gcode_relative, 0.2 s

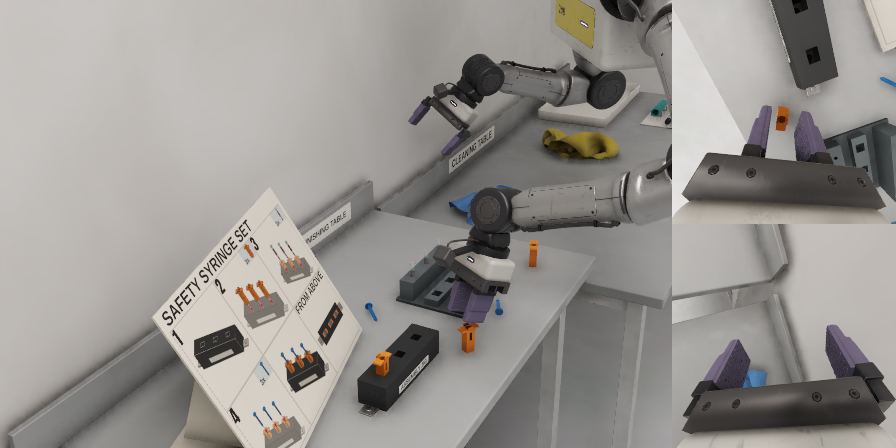R 314 -238 151, 67 0 -74, 58 -62 52, 94. L 383 401 82, 33 14 -93, 38 -93 0, 31. Base. Camera 682 1614 837, -7 -90 -43, -99 10 -5

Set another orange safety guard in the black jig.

T2 G91 G1 X0.7 Y-0.7 Z-10.4 A0.0 B0.0 C0.0 S25.3
